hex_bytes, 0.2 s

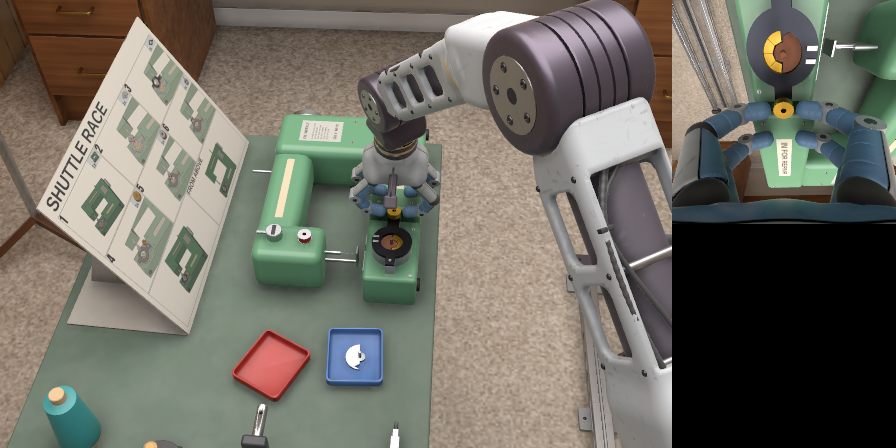R 50 907 838, 1 99 16, -99 -1 10, 24, tips 18 -20 131, 18 20 131, -18 20 131, -18 -20 131. Base. Camera 999, -3 75 66, 100 4 0

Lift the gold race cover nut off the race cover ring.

8167A37F98C77FCD2CCDC800800800800800800800800800800800800800800800
